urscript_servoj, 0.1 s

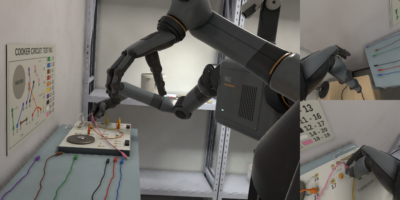R joints -3 49 39 73 59 -62 36, 451 -738 76, 52 42 -74, 46 -87 -17, 0, tips 18 35 123, 24 57 125, 6 45 63, -14 43 56. L joints 63 71 -31 124 71 -97 60, 547 184 372, 0 0 -100, -100 0 0, 96, tips 17 13 122, 29 -106 123, 6 -107 125, -18 -107 121. Torso joints 690. Base. Camera 769 811 468, -37 -91 -17, -93 36 8
servoj([-0.0524, 0.8470, 0.6892, 1.2737, 1.0359, -1.0760, 0.6266]) # right
rq_move(255) # right
set_thumb([0.018, 0.035, 0.123]) # right
set_index([0.024, 0.057, 0.125]) # right
set_middle([0.006, 0.045, 0.063]) # right
set_ring([-0.014, 0.043, 0.056]) # right
servoj([1.1063, 1.2327, -0.5400, 2.1713, 1.2406, -1.6927, 1.0511]) # left
rq_move(0) # left
set_thumb([0.017, 0.013, 0.122]) # left
set_index([0.029, -0.106, 0.123]) # left
set_middle([0.006, -0.107, 0.125]) # left
set_ring([-0.018, -0.107, 0.121]) # left
set_torso([0.690])
set_base([0.000, 0.000, 0.0000])

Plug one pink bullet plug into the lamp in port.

set_thumb([0.021, 0.046, 0.120]) # right
set_index([0.023, 0.046, 0.121]) # right
set_middle([0.006, 0.045, 0.064]) # right
set_ring([-0.013, 0.042, 0.057]) # right
set_base([0.000, 0.000, -0.0002])
